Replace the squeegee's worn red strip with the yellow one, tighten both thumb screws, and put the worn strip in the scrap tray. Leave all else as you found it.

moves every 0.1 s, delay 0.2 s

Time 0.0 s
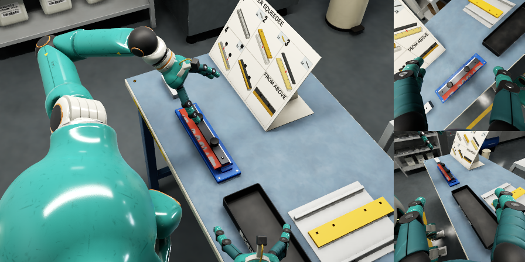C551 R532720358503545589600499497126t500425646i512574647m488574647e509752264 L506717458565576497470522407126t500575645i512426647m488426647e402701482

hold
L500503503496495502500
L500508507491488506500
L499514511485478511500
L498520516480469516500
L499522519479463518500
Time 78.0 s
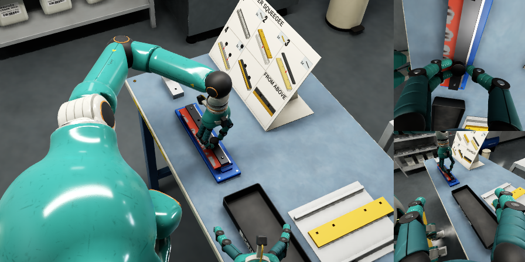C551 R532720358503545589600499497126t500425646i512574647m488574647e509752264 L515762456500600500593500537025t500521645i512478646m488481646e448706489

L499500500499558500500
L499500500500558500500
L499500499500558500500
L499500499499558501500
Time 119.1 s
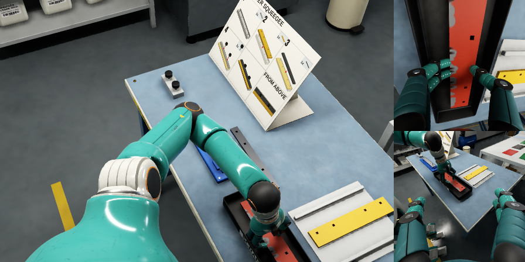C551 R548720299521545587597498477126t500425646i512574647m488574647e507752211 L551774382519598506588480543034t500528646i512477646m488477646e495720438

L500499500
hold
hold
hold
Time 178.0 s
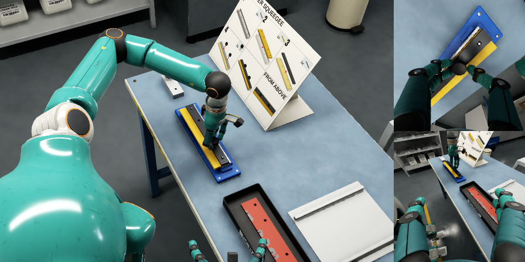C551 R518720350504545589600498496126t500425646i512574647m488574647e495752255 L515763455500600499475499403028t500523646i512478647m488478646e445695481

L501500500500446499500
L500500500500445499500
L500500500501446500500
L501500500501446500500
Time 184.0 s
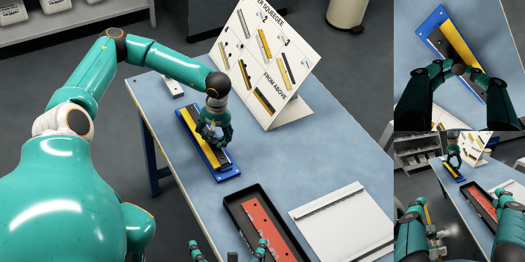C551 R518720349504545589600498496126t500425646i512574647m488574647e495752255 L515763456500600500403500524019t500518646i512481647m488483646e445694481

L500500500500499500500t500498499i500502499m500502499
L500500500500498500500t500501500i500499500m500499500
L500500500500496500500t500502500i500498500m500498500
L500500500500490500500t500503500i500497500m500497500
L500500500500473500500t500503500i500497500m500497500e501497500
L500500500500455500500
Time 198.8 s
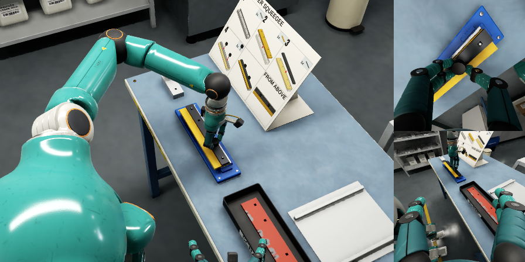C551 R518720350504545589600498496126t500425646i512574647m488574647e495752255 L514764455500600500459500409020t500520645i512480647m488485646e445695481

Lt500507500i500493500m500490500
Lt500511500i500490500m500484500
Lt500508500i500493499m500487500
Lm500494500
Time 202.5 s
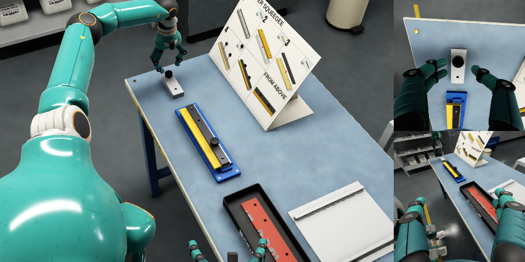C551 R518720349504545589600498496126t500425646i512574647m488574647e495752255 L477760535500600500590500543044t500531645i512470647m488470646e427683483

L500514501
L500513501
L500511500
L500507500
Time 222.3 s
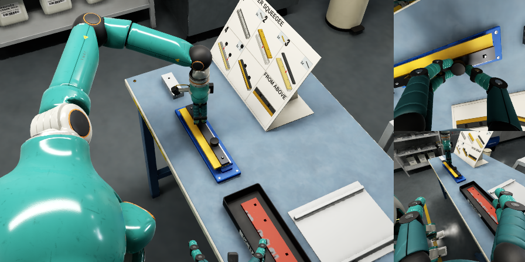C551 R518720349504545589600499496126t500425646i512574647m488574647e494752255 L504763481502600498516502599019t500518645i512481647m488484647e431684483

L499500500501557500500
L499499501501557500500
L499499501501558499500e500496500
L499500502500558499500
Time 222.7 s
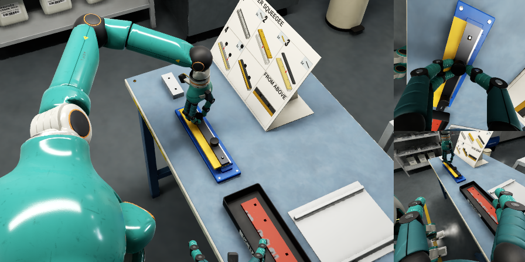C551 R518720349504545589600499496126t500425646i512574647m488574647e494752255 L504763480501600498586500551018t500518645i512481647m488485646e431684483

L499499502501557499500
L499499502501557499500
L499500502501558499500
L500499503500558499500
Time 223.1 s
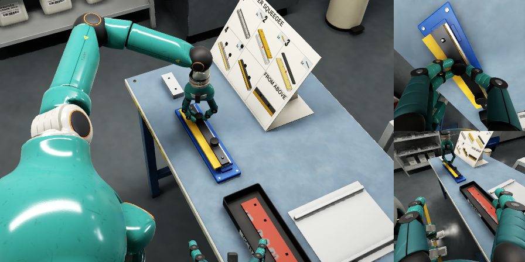C551 R518720349504545589600498496126t500425646i512574647m488574647e495752255 L503763480501600498597498476018t500519645i512482646m488485646e431684483

L500499503500557499500
L500500502501557498500
L500499502501557498500
L501499502500558499500i500508497m500506498
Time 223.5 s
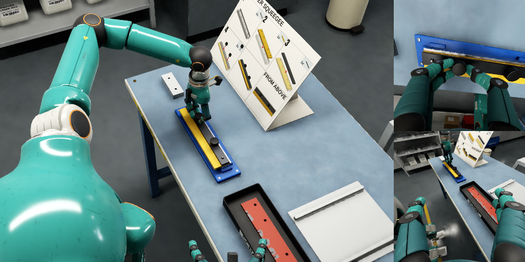C551 R518720349504545589600498496126t500425646i512574647m488574647e495752255 L503763480501600498534498406018t500519645i512482646m488485646e430684483

L501500502500558499500
L501499502500558498500
L501499501501558498500
L501500501501558499500
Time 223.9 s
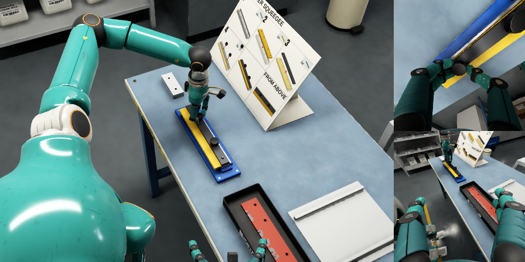C551 R518720350504545589600498496126t500425646i512574647m488574647e495752255 L503763480501600498459498409018t500519645i512482646m488485646e430684483

L501499501500557499500
L501499501500553499500e501497500
L501500500500534500500
L500499500t500490497i500507498m500504499
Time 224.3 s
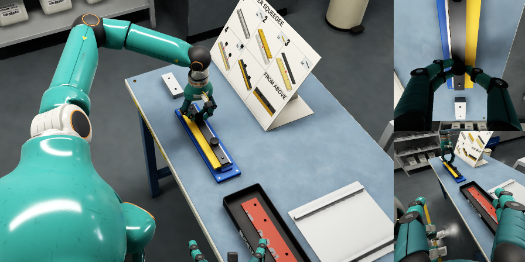C551 R518720350504545589600498496126t500425646i512574647m488574647e495752255 L503763481502600498404501473018t500519645i512482646m488485646e430684483

Lt500491497i500506498m500503499
Lt500492497
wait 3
L500499500
hold
hold
Lt500496499i500503499m500502499
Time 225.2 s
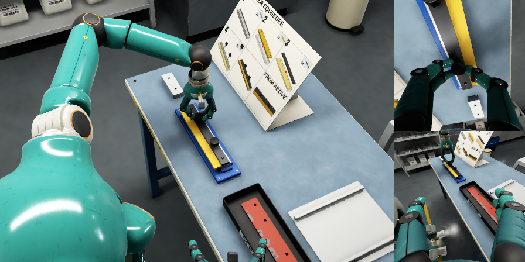C551 R518720350504545589600498496126t500425646i512574647m488574647e495753255 L503763481501600498400501492019t500519645i512481647m488484646e430684483

L500499500500498499500t500499500i500501500m500501500
L500499500500496500500t500502500i500499500m500499500
L500499500500491500500t500503500i500497500m500497500
L500500499500473500500t500503500i500497500m500496500
L500500499500455501500m500497500
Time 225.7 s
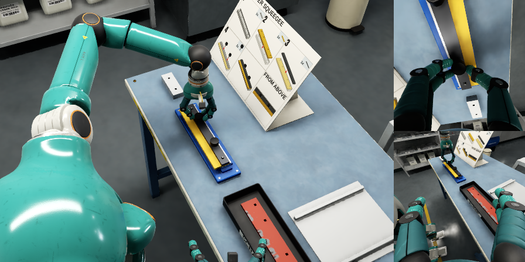C551 R518720350504545589600498496126t500425646i512574647m488574647e495753255 L503763481502600498401501485023t500521646i512480647m488483647e430683483

L500500499499447501500i500499500m500496500
L500500500499446501500
L499500500500446501500
L500500499500446501500
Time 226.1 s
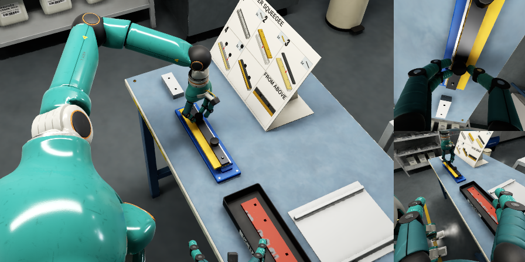C551 R518720350504545589600499496126t500425646i512574647m488574647e495753255 L503763480502600498431500428027t500523646i512478647m488479647e430683483

L501500499500445501500
L501500500500445501500
L501500500500446500500
L500500500499445500500
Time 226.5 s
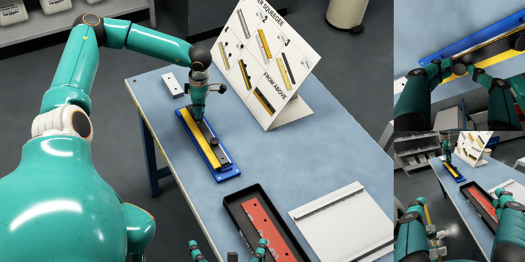C551 R518720350504545589600499496126t500425646i512574647m488574647e495753255 L503763480501600498506498400028t500523646i512478647m488478647e430684483

L500500500499446501500
L501500500500446501500e502498500
L501500500500446501500
L500500500500445501500
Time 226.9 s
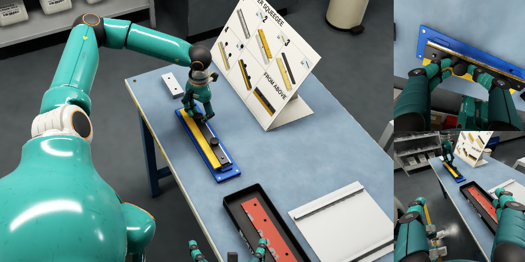C551 R518720350504545589600498496126t500425646i512574647m488574647e495753255 L503763480501600498578497438028t500523646i512478647m488478647e430684483

L501499501500445501500
L500500501499446501500
L500500500499446500500
L500500500500446501500
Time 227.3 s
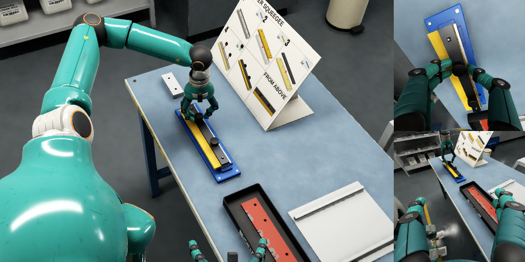C551 R518720350504545589600498496126t500425646i512574647m488574647e496753256 L504763481501600497597499526028t500523646i512478647m488478647e431684483

L500500501500446501500
L500500501500445501500
L500500501500445501500
L500500500499446501500
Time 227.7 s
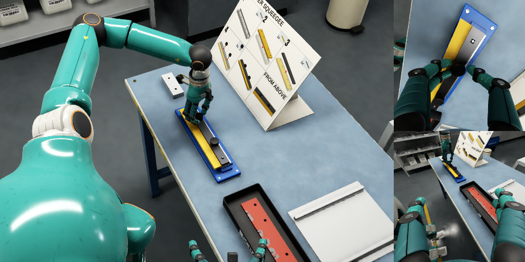C551 R518720349504545589600498496126t500425646i512574647m488574647e496753256 L504763481502600498555501584028t500523646i512478647m488478647e431683483

L499500500499446501500
L499500500500445501500e501494499
L499500500500446501500
L500499501500446500500
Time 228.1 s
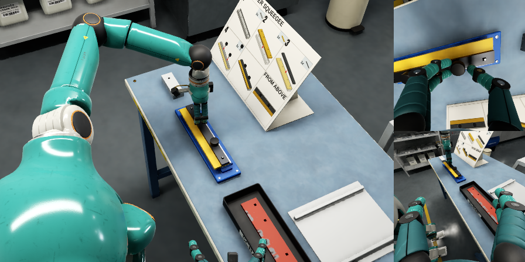C551 R518720350504545589600499496126t500425646i512574647m488574647e495753255 L503763481501600498465503594028t500523646i512478647m488478647e431683483

L498503499499445501500
L500500500500449501500
L500500500500468500500
hold
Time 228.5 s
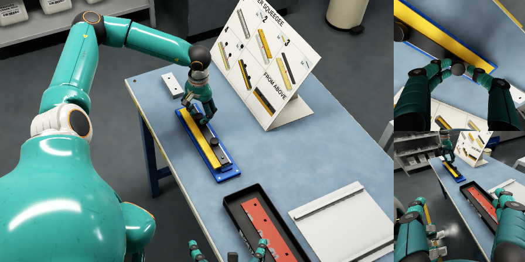C551 R518720350504545589600499496126t500425646i512574647m488574647e494752255 L503763481502600498412502547028t500523646i512478647m488478647e430682483

L500499500500499500500
hold
hold
L500500500500501500500t500495500i500505500m500504500
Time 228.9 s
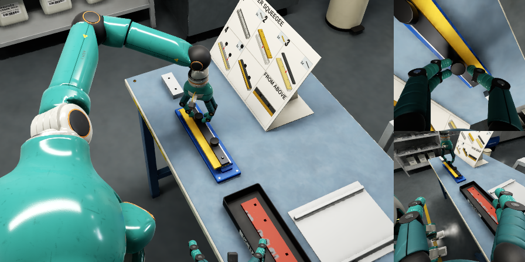C551 R518720350504545589600498496126t500425646i512574647m488574647e494752255 L503763481502600498405502530028t500523646i512478647m488478647e430682483

L500500500500502500500t500494500i500506500m500505500
L500500500500503500500t500494500m500505500
L500500500500505500500t500499499i500500499m500505500
L500500500500510500500t500499499i500500499m500505500
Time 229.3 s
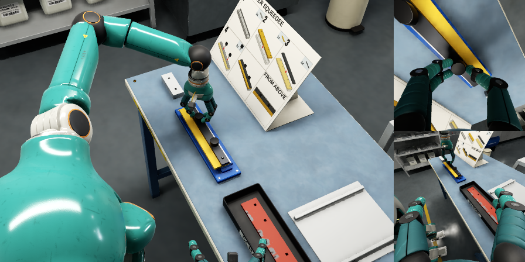C551 R518720349504545589600498496126t500425646i512574647m488574647e494752255 L503763481502600498406502533021t500519646i512480647m488482647e430682483

L500500500500517500500t500495498i500505498m500502499
L500500500500533500500t500491497i500508498m500503498
L500501500500549499500t500490497i500509498m500504498
L500500500500556499500
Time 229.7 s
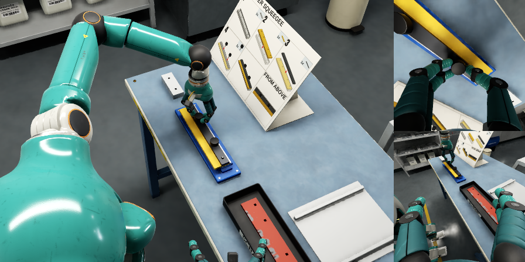C551 R518720350504545589600499496126t500425646i512574647m488574647e494752255 L503763481502600498420502560019t500518645i512480647m488483647e431682483

L500500500501557499500t500491497i500509498m500505498
L500500499501558499500t500490497i500510497m500506498
L499500499500558500500t500489496i500511496m500507497
L499500500500558500500i500511497m500508497
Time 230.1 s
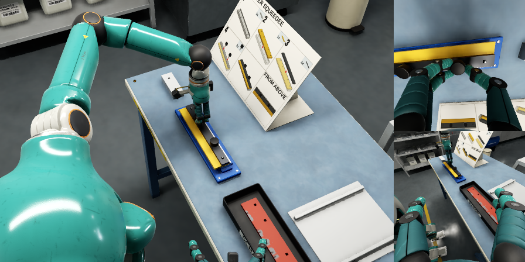C551 R518720349504545589600499496126t500425646i512574647m488574647e494752255 L504763481502600498493502600019t500518645i512480647m488483646e431683483

L499501500501557499500
L499501500501557499500
L498500501501558499500
L498500501501558499500
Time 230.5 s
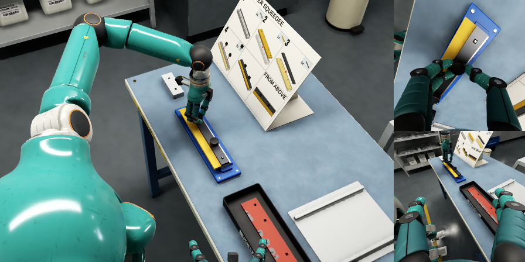C551 R518720349504545589600499496126t500425646i512574647m488574647e494752255 L504763480502600498565501576018t500517645i512481647m488484646e431683483

L498500502501558499500
L498500502501558499500
L498500502501557499500
L499500503501558499500
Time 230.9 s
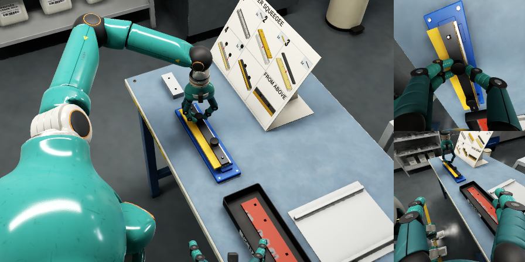C551 R518720349504545589600499496126t500425646i512574647m488574647e494752255 L504763480502600497600498498018t500518646i512481647m488484646e431684483

L499500503501558499500e501497500
L499500503501558499500
L500500503501557499500
L500500503501558499500i500509497m500505498
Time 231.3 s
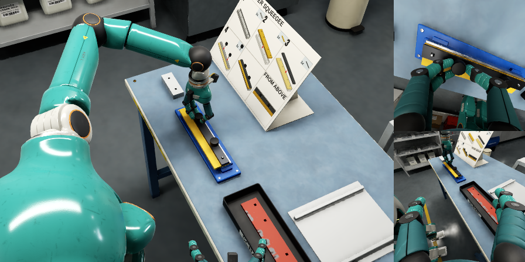C551 R518720349504545589600499496126t500425646i512574647m488574647e495752255 L503763480501600498562497422018t500518646i512482647m488485646e430684483

L500500503501558499500
L501500503500558499500
L501500502500557499500
L501500502501558498500
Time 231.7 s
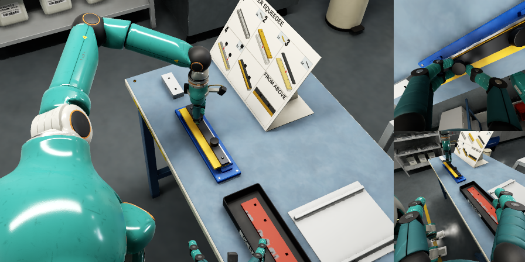C551 R518720349504545589600498496126t500425646i512574647m488574647e495752255 L503763480501600498479498402018t500519646i512482647m488485646e430683483

L501500502501558498500
L501500501500558499500
L501500501500554500500
L501500501500533500500
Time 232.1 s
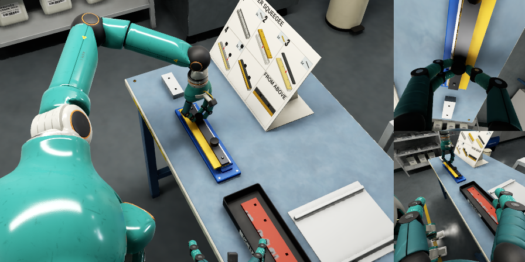C551 R518720349504545589600498496126t500425646i512574647m488574647e495752255 L503763481502600498411501454018t500518646i512481647m488485646e430684483

hold
hold
hold
Lt500494498i500505499m500503499
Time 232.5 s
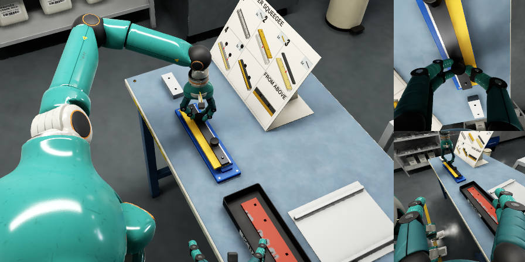C551 R518720350504545589600498496126t500425646i512574647m488574647e495752255 L503763481501600498400501492018t500518646i512481647m488485646e430684483

L500500500500498499500t500499500i500501500m500500501
L500500500500496500500t500502500i500499500m500498500
L500501500500491500500t500503500i500497500m500497500
L500501500500473500500t500503499i500496499m500496499
L500500499500455501500t500502500i500497500
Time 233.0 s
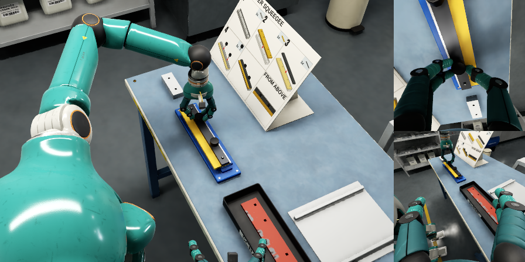C551 R518720349504545589600498496126t500425646i512574647m488574647e495752255 L503763481502600498401501487022t500520646i512480647m488483646e430684483

L500500499500447501500i500499500m500498500e501498500
L500500499500445501500t500501500m500498500
L500500499499445501500m500498501
L500499500499445501500
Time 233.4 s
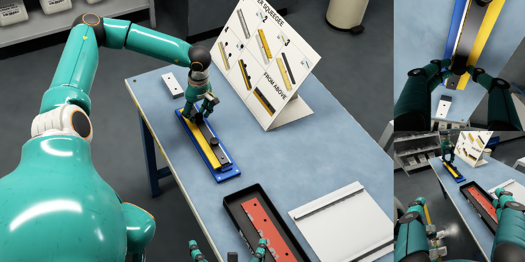C551 R518720350504545589600499496126t500425646i512574647m488574647e495753255 L503763480501600498438500421027t500523646i512477647m488480646e430684483

L500500500500446501500
L501500499500446501500
L501500499500446500500
L501500500500446500500
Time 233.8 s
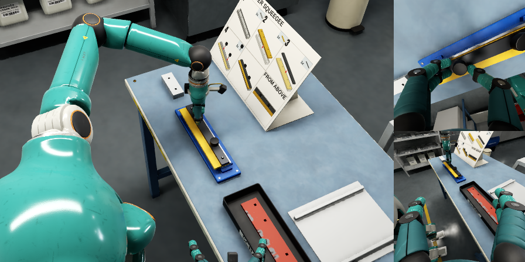C551 R518720350504545589600498496126t500425646i512574647m488574647e495753255 L503763480501600498517498401029t500523646i512477647m488478647e430684483

L500500500500445501500
L500500500499445501500e501498500
L501500501499446501500
L501500501500446501500
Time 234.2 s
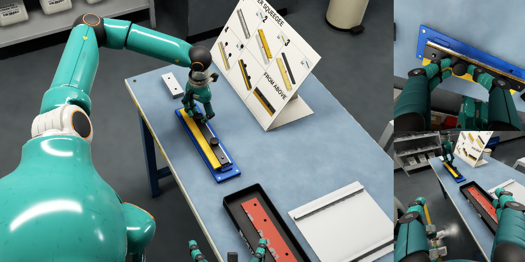C551 R518720350504545589600499496126t500425646i512574647m488574647e495753256 L503763480501600498584498447029t500523646i512477647m488478647e430684483

L501500500500445501500
L500500500500446501500
L500500501500446501500
L500500501500445501500
